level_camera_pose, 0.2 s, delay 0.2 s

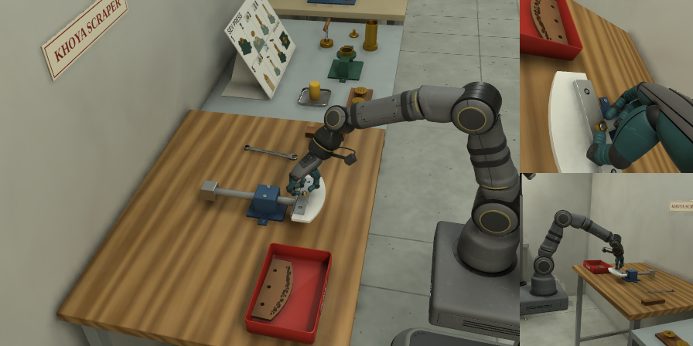R 54 949 1063, 1 100 1, -94 1 -34, 11, tips 14 23 90, 14 56 92, 5 37 63. Base. Camera 1023, -4 63 77, 100 6 0
R513737516501600501406501466011t500500500i500500500m500500500 B500500500

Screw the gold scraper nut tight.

R513737515500600500481500402011t500500501m499500500
